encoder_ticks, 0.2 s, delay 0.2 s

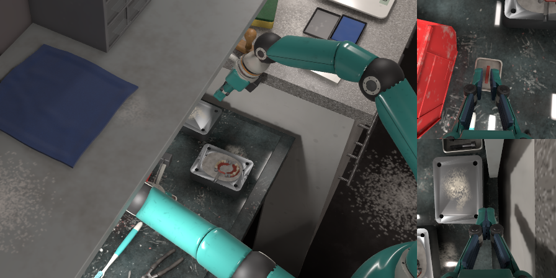R joints 17 49 61 -11 41 -15, 694 -387 70, 44 5 -90, -1 -100 -6, 0. L joints -11 78 30 14 64 -82, 686 -51 36, 9 -55 -83, -100 -7 -6, 12. Torso joints 453. Camera 275 735 1418, 22 -57 -79, -90 -44 6
2244,2601,2741,1927,2510,1883,0,1922,2938,2395,2206,2779,1111,12,453

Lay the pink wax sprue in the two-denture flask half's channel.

2244,2603,2739,1927,2511,1883,0,1929,2950,2399,2208,2764,1100,12,453
